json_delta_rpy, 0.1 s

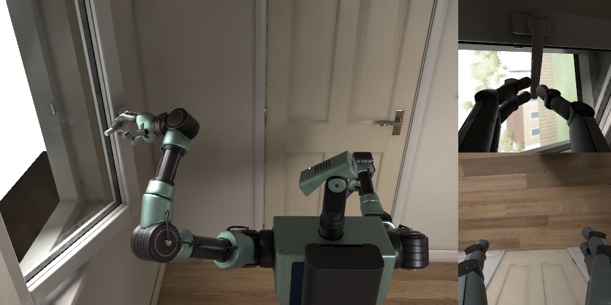R 656 -237 887, 0 0 -100, 0 100 0, 126, tips 0 -75 146, 12 74 147, -12 74 147. L 239 613 1477, 41 87 -26, -10 -24 -97, 6, tips 0 11 145, 12 -12 147, -12 -12 147. Camera -890 226 2039, 87 5 -49, 4 -100 -3

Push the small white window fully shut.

{"left": {"grip": 0.00, "thumb": {"thumb_x": 0.0, "thumb_y": -4.6, "thumb_z": -1.0}, "index": {"index_x": 0.0, "index_y": 5.0, "index_z": -0.9}, "middle": {"middle_x": 0.0, "middle_y": 5.0, "middle_z": -0.9}}}
